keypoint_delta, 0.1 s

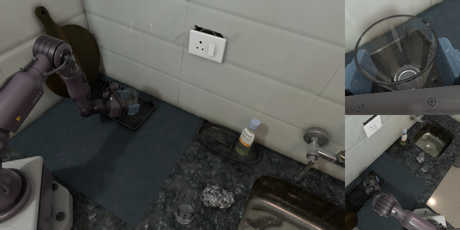R -130 682 672, 80 27 53, 55 0 -84, 83. Camera 749, 4 75 66, 100 -6 0

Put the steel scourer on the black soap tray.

R500500500494500509506500491
